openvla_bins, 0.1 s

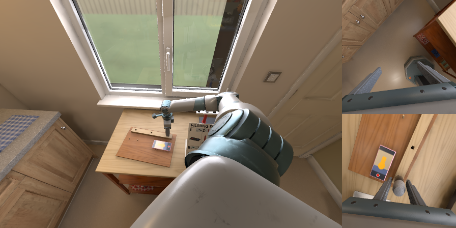R -26 134 951, 0 68 73, -6 -73 68, 51. L -528 480 391, 0 69 73, 63 -57 53, 128. Base. Head -51 47. Camera 1673, 0 -69 -73

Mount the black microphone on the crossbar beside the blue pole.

128 128 128 128 128 128 22 128 128 128 128 128 128 255 128 128 128 128 128
